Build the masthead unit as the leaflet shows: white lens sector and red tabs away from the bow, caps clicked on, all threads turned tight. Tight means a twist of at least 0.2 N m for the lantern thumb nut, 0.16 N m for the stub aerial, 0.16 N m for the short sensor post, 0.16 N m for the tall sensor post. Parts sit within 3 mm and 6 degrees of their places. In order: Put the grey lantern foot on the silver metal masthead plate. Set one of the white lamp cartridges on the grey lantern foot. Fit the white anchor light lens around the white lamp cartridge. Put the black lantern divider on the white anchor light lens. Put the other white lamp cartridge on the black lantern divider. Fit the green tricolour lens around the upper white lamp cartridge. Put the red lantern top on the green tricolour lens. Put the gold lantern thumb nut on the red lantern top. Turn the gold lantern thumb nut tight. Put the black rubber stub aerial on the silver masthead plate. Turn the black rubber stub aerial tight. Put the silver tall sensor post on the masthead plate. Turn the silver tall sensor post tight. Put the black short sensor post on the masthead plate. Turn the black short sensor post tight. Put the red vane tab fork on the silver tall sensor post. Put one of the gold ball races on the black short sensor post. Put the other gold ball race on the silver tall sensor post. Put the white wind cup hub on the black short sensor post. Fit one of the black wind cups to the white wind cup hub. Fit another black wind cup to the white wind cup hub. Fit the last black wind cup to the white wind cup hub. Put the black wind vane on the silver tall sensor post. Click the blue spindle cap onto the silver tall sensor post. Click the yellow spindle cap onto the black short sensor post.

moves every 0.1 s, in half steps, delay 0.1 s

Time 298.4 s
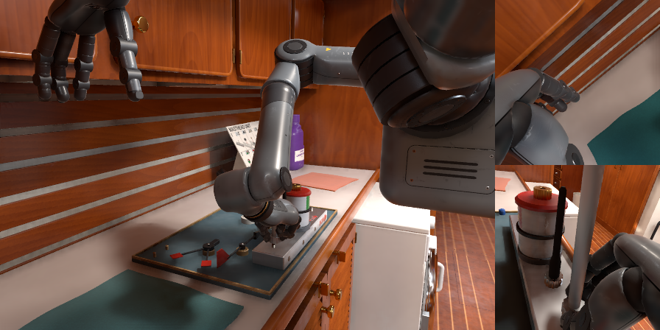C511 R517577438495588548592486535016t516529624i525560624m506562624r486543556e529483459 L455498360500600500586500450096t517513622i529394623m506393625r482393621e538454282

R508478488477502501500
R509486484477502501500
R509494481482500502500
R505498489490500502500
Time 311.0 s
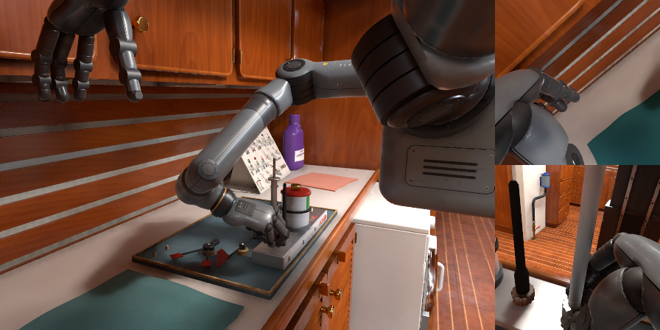C511 R515580439539584538584483449016t516529623i525560624m506563625r486543556e532493468 L455498360500600500586500450096t517513622i529394623m506393625r482393621e538454282

R500500508500556500500 Le500500500
R500500508500556500500e534508554
R502500507500556500500e550522569
R503500508499556501500e559530572 Le500502500
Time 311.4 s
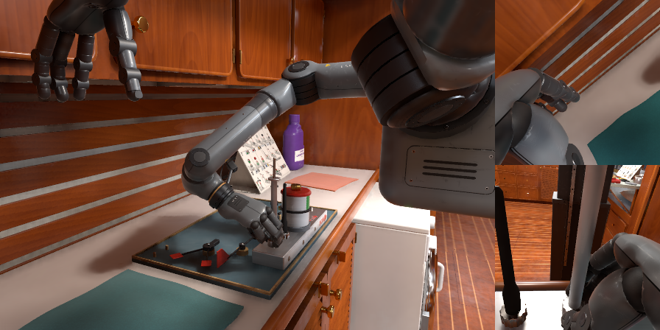C511 R515580439551584518556483419016t516529623i525560624m506563625r486543556e537493478 L455498360500600500586501450096t517513622i529394623m506393625r482393621e538454282

R503502508499554501500t501513496i500498499m500490495e557528565
R503500506500534500500t501504499i500499500m500496499e541518541 Le499506499
Rt500499500i500501500m500501500
Rt500498500i500501500
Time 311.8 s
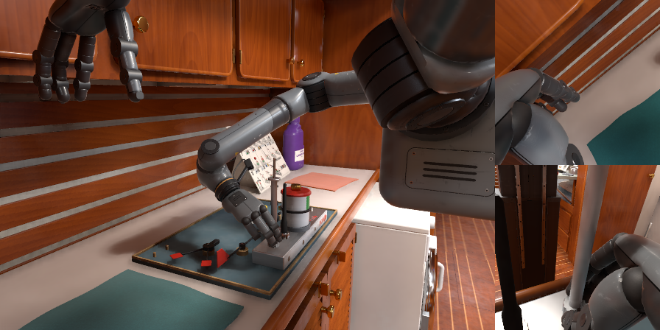C511 R515580440554584499525483405016t515529623i525561624m506564625r486543556e548499490 L455498361500600500586500450096t517513622i529394623m506393625r482393621e538455282

Rt501498500i500502500m500501499
Rt501498500i500502500m500501500
Rt501494500i501507500m500505500r500499502
Ri501508500m500507499r500499505
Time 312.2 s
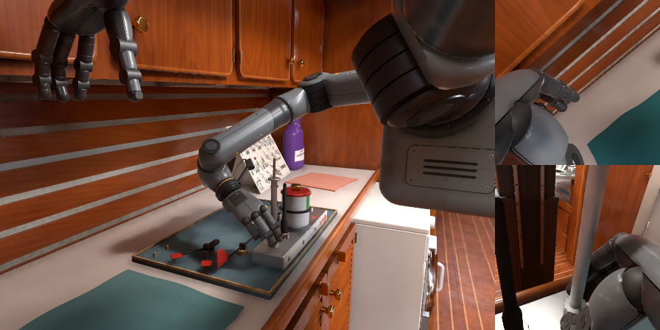C511 R515580440554584499525483405021t516527623i525563624m506566625r486543556e548499490 L455498360500600500586500450096t517513622i529394623m506393625r482393621e538454282

Rt501497500m500506499r500497506
R500500500m500502500r500498506
Rr500499505
Rr500500504
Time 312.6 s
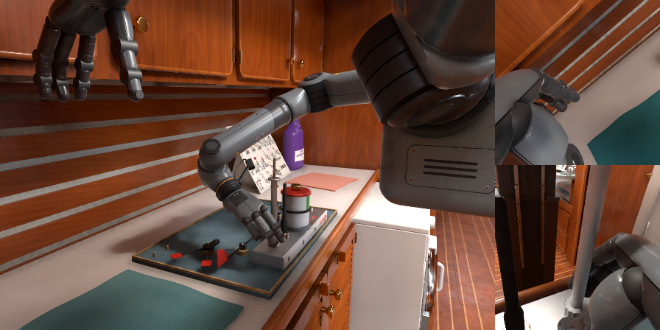C511 R515580440554584499525483405033t517522623i526570624m506573624r487540563e548499490 L455498361500600500586500450096t517513622i529394623m506393625r482393621e538454282

Rm500499500
hold
R500500500501496501500
R501500496500470506500i500501500
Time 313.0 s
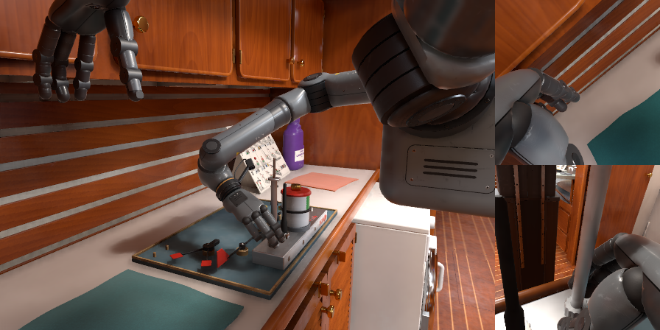C511 R515580440554584499525483405032t517522623i526571624m506571625r487540566e548499490 L455498361500600500586500450096t517513622i529394623m506393625r482393621e538454282

R503500491500442508500
R501498490500426511500e457496455
R503498491500424511500e460486455 Le501498501
R504498493499424510500e467486459
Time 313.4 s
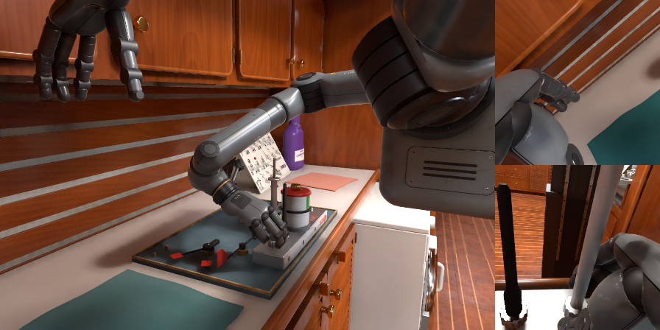C511 R515580439543588520563486424033t517522623i526571624m506571624r487540567e543499484 L455498361500600500586500450096t517513622i529394623m506393625r482393621e538455282

R507500496496424510500e475486465
R508502497493424510500e482488475
R507500498492424509500e484484476
R506500497492426506500
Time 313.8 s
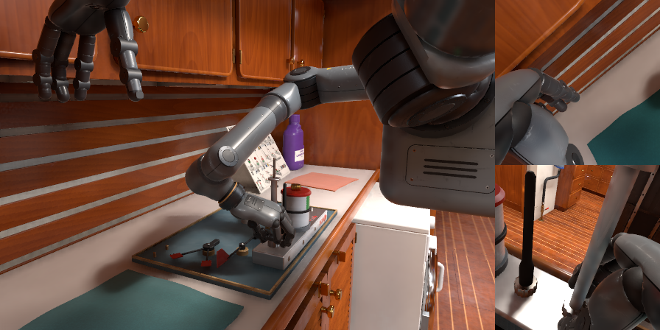C511 R516580439520592535595491469033t517522623i526572624m506571624r487540567e537496477 L455498361500600500586500450096t517513622i529394623m506393625r482393621e538454282

R504500498492426506500t500502500i500499500m500498500
R507500498490424505500i500500501m500499500
R506500500490430502500t501508499i500497500m500496499r500501498e497482497
R504500501494458500500t500500501i500501500m500499500r500501500
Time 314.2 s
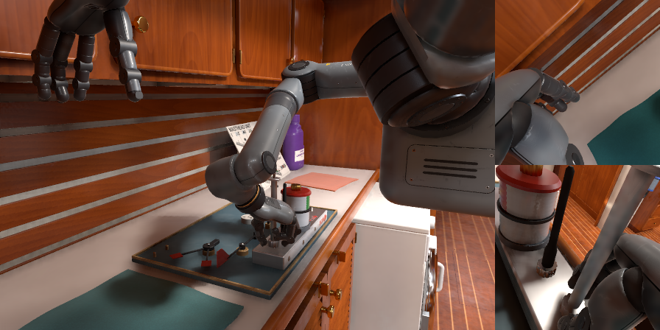C511 R516581439497594533597494525030t517524623i526571625m506570624r487540566e535493475 L455498360500600500586500450096t517513622i529394623m506393625r482393621e538454282

R503500500497486500500i500499500r500500501
R500500500500498500500
Rt500499500m500501500
Rt500504499i500497500m500498500
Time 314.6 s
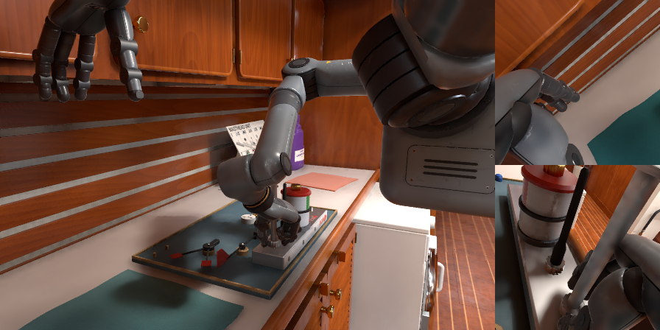C511 R516581439493595530593495537029t517524624i526570625m506569624r487540567e535491475 L455498361500600500586500450096t517513622i529394623m506393625r482393621e538454282

R500500500t500506499m500498500
R497500500t501518496i499492498m500493498r500500498
Rt500501500i500499500m500499500r500500499
R499500501500506500500t501512496i500494498m500495498r500500498
